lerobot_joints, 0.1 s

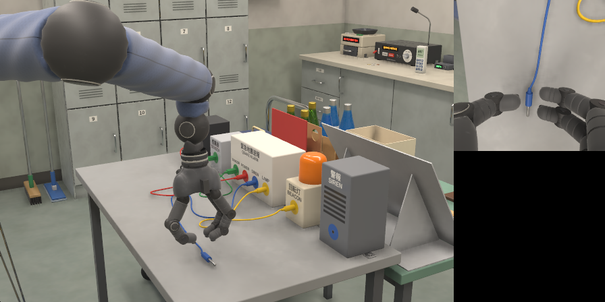R joints 113 72 -129 124 -76 -8 138, 552 -507 42, 1 -10 -100, 100 3 1, 25, tips 0 -25 159, 15 24 160, -15 23 160. Torso joints 672. Camera 87 -1568 620, 43 85 -30, 89 -46 -2
{"j1.pos": 113.2, "j2.pos": 71.8, "j3.pos": -129.0, "j4.pos": 123.6, "j5.pos": -76.1, "j6.pos": -7.8, "j7.pos": 137.5, "grip.pos": 17, "thumb_x.pos": 0.0, "thumb_y.pos": -24.5, "thumb_z.pos": 158.5, "index_x.pos": 15.2, "index_y.pos": 23.6, "index_z.pos": 160.2, "middle_x.pos": -15.2, "middle_y.pos": 22.8, "middle_z.pos": 159.9, "t1.pos": 672.1}

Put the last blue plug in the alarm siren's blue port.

{"j1.pos": 112.3, "j2.pos": 71.7, "j3.pos": -129.1, "j4.pos": 123.3, "j5.pos": -75.3, "j6.pos": -8.4, "j7.pos": 137.2, "grip.pos": 17, "thumb_x.pos": 0.0, "thumb_y.pos": -24.9, "thumb_z.pos": 158.5, "index_x.pos": 15.2, "index_y.pos": 23.5, "index_z.pos": 160.1, "middle_x.pos": -15.2, "middle_y.pos": 22.7, "middle_z.pos": 159.9, "t1.pos": 672.0}
